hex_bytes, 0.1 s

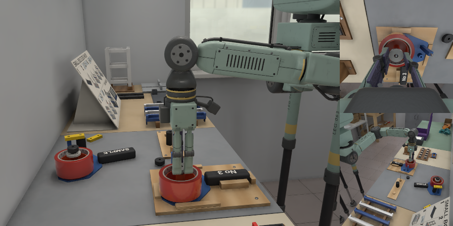R 23 312 626, 0 100 0, -14 0 99, 36. Base. Camera 406, 0 30 95, 100 1 0

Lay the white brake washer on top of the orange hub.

80080081F800800800C7C800800800
